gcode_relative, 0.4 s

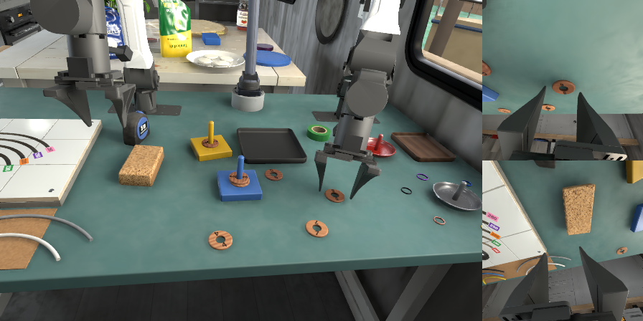R 384 -298 124, 23 1 -97, 0 100 1, 58. L 438 141 18, 40 -15 -91, 38 92 1, 58. Camera 904 -108 391, -83 10 -55, 7 100 7

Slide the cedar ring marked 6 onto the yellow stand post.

T1 G91 G1 X0.0 Y0.0 Z0.0 A0.0 B0.0 C0.0 S57.7
T2 G91 G1 X-2.5 Y-2.7 Z-4.5 A-0.8 B-0.4 C-0.1 S33.8
